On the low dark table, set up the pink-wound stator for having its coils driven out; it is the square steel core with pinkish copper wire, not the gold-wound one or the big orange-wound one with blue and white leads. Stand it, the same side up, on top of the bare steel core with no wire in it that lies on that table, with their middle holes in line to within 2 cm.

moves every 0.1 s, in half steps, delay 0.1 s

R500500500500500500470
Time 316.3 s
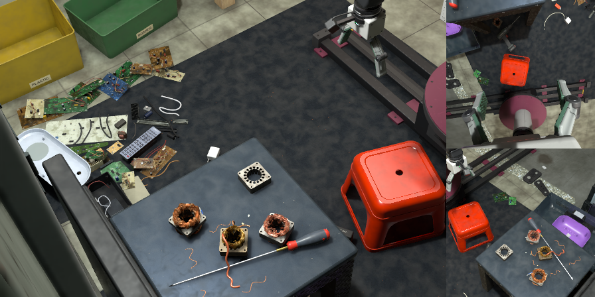C551 R564796553500600500445500583126e654663596

R495502493500504500500
R487508482500512500500
R472516459500520500500
R455526436500526500500
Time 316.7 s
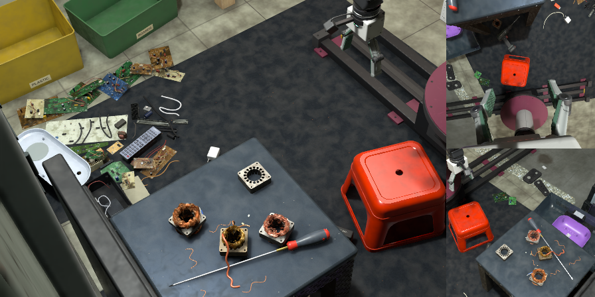C551 R563797551500600500448500585097e653663595

R440534414500530500500
R430540400500534500500
R426544390500536500500
R423548387500538500500
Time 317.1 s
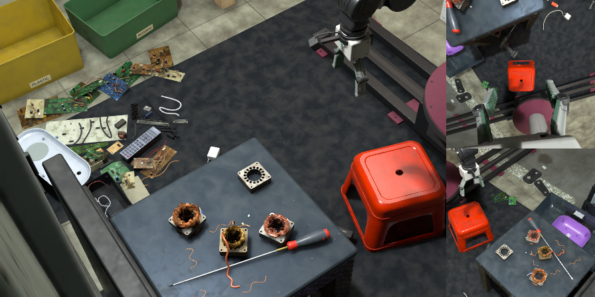C551 R553802538500600501462500593096e643668588

R421550386499538502500
R421550386499540502500
R421550386499542502500
R423552387497542501500
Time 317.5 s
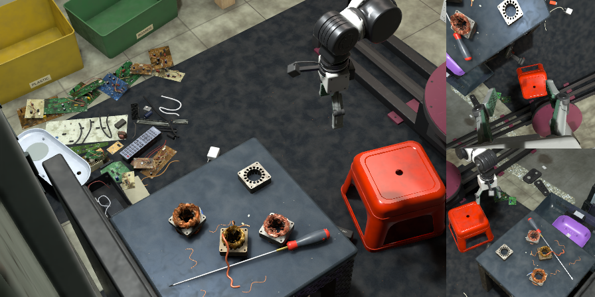C551 R541810520500600501483499599096e630679576

R422554389497542501500
R422556389497542501500
R422558389499542502500
R424560389499542502500
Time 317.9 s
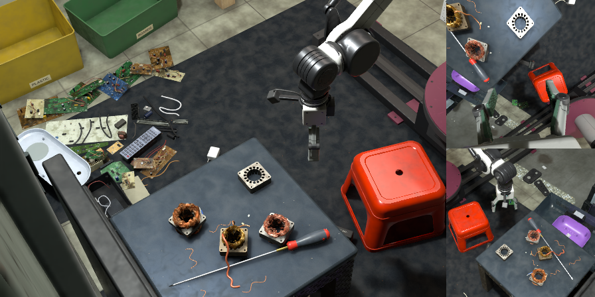C551 R529818503501600500506500600096e618692565

R426564390499540502500
R426566393499538502500
R429572397499538502500
R432578401499536502500
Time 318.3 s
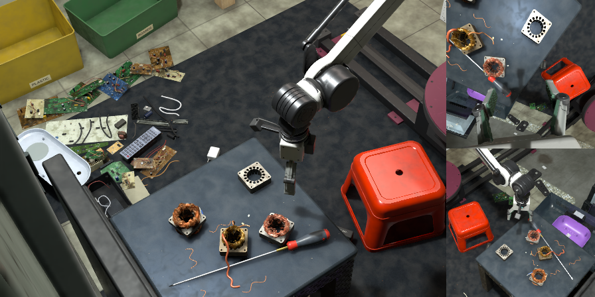C551 R517828485501600501528499596096e609711554

R441580413499534502500
R452578430499530502500
R466568454497524501500
R481554473497518501500
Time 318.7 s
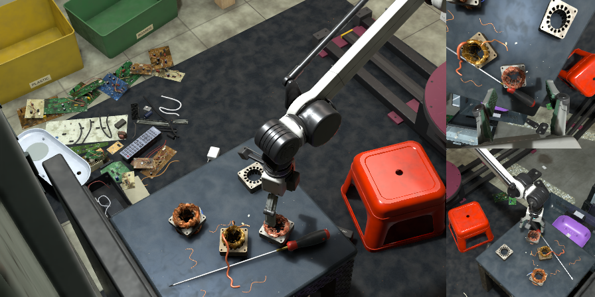C551 R508840472501600501545499589096e602734545

R489536487497512501500
R496520495499506502500
hold
hold
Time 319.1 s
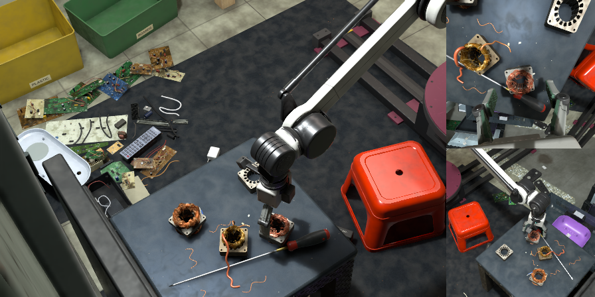C551 R506846470500600500551500586096e600743544

hold
R500502500
R501510498
R501522498
R502542496
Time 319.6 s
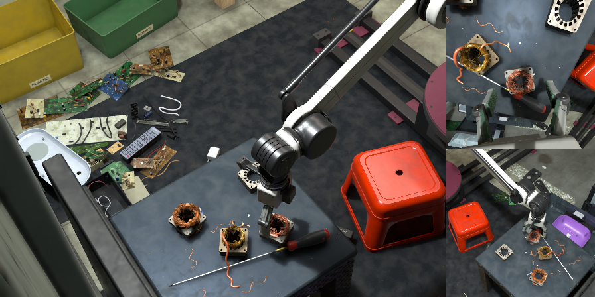C551 R506847470500600500551500586096e600743543

R502560496
R502566496
R501562498
R500548500
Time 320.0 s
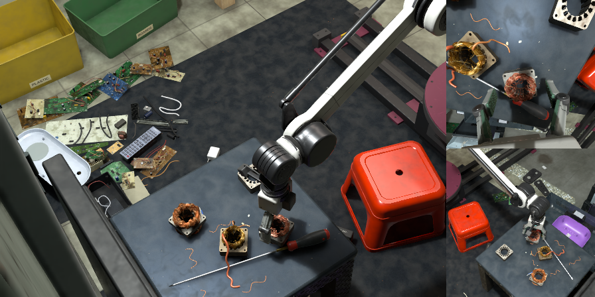C551 R506855469500600500551500586096e599749543

R500534500
R500520500
hold
hold
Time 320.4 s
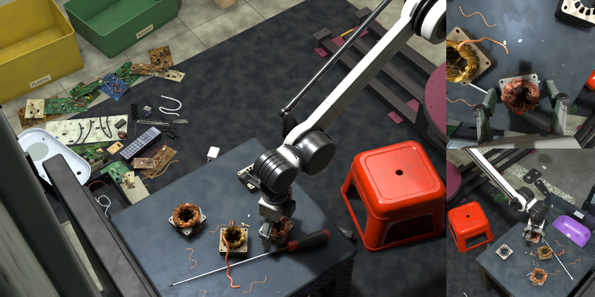C551 R506861469500600500551500586096e599754542

R500500500500502500460
R500500500500502500460
R500500500500500500460
R500500500500500500460
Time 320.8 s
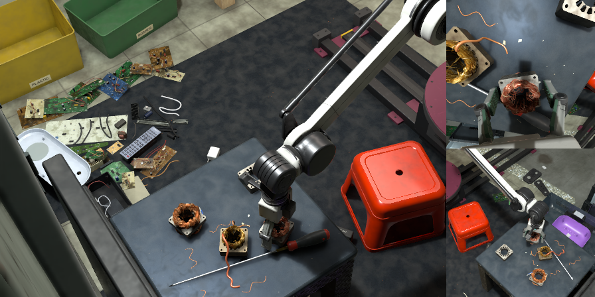C551 R506861469500600500552500586084e599754542

R500500500500500500460
R500500500500500500490
R500500500500500500490
R500500500500500500490
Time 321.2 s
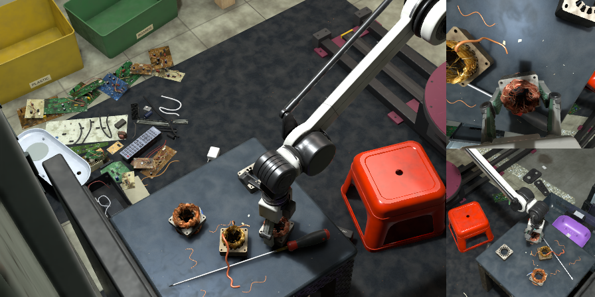C551 R506861469500600500551500586067e599754542

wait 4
R500490500
R500478500
R498454504
R497434510
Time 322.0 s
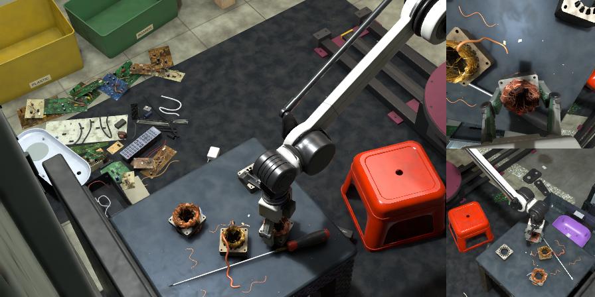C551 R506860469500600500551500586067e599754542

R489426537
R478430568
R470450600
R465472618
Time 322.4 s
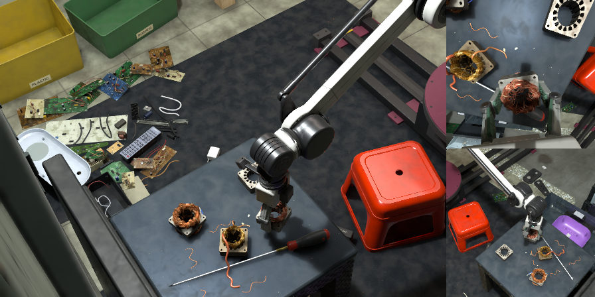C551 R504850475500600500551500586067e599744545

R463488626
R461494629500500500500
R462498623
R467502614
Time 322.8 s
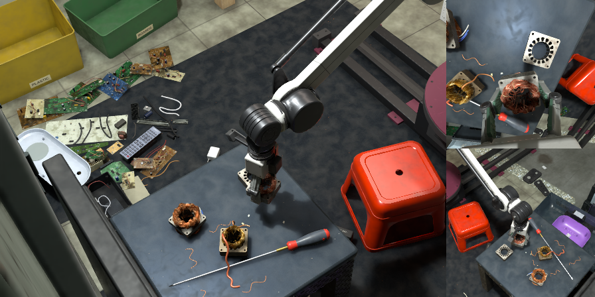C551 R498848495500600500551500586067e596734554

R472512596
R476520576
R485524549
R492524527
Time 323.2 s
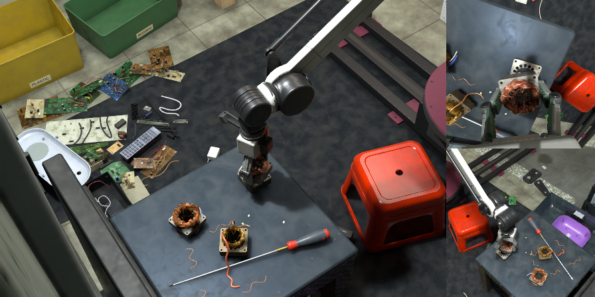C551 R494850510500600500551501586067e593731561

hold
hold
R499500502
hold
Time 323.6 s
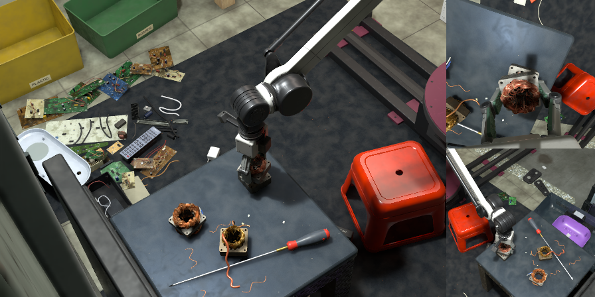C551 R493853512500600500551500586067e591733562

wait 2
R500500500
R500504500
R502510501
R502512501
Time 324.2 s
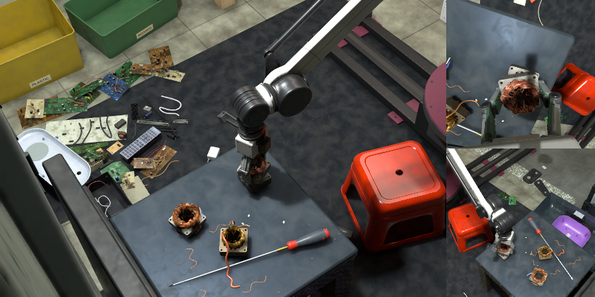C551 R493854512500600500551500586067e591733562

R502510501
R500506500
hold
hold
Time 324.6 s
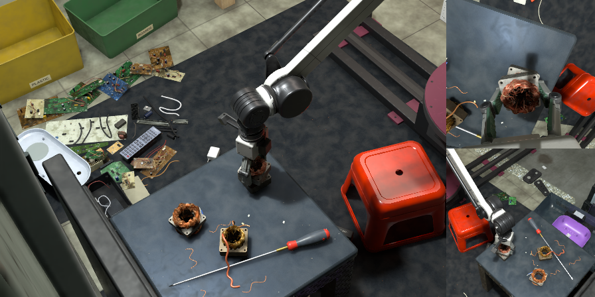C551 R493855512500600499551501586067e591734562

R500500500500500500529
R500502500
hold
R500500500
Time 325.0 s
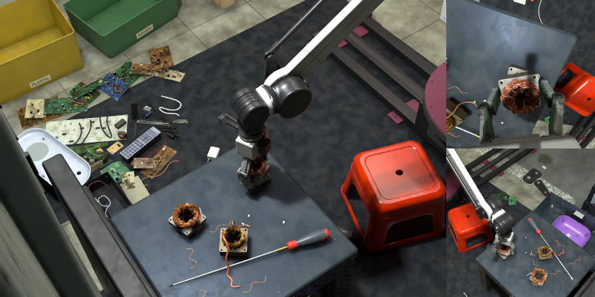C551 R493855512500600500551500586087e591734562

hold
R500496500
R500486500
R500470500
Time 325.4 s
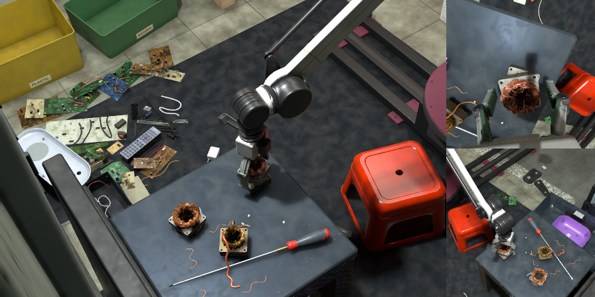C551 R493855512500600500551500586096e591734562

R500442500
R500416500
R500398500
R500392500
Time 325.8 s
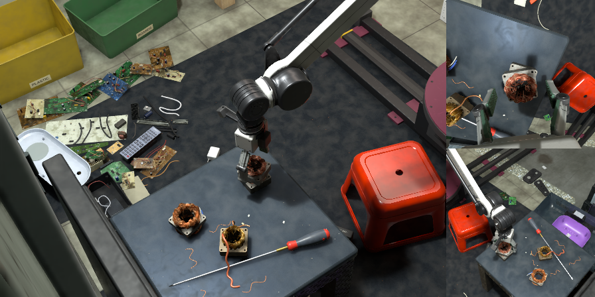C551 R493846512500600500551500586096e592730563

R500410500
R500432500
R498462499
hold
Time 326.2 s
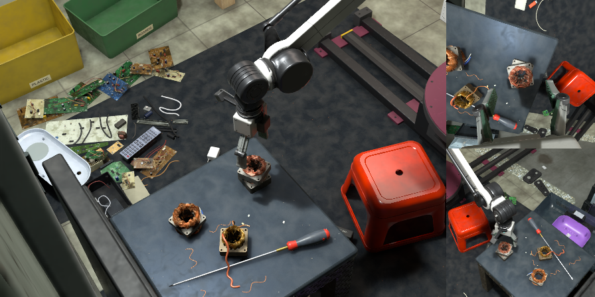C551 R493832512500600500551500586096e596721565

R500494500
hold
hold
hold
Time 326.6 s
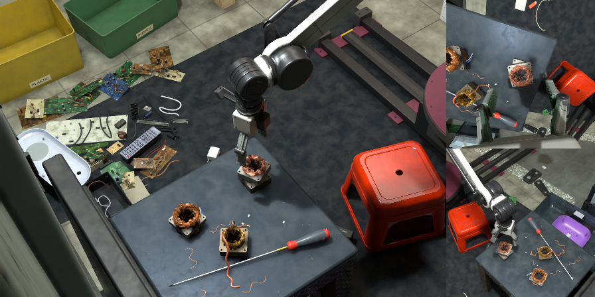C551 R493831512500600500551500586096e596720565

hold
hold
hold
hold
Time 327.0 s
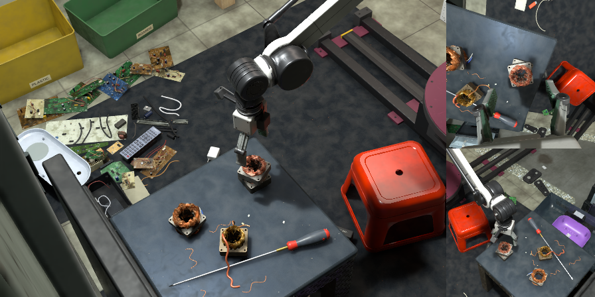C551 R493831512500600500551500586096e596720565

hold
hold
hold
hold
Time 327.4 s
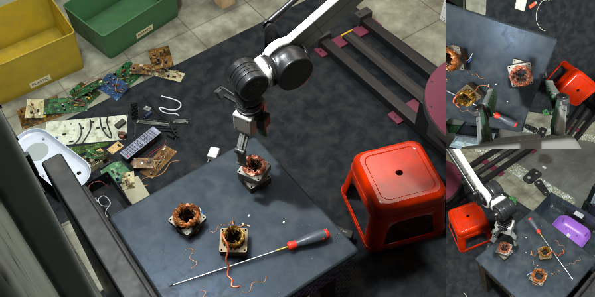C551 R493831512500600500551500586096e596720565

done
